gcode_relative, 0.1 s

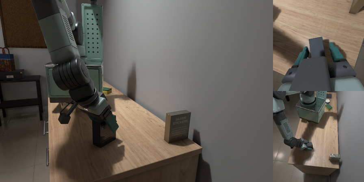R 384 148 68, -39 38 -84, 71 71 0, 72. Camera 949 155 335, -95 16 -25, 16 99 4

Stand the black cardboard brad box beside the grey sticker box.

G91 G1 X-0.6 Y0.7 Z-3.3
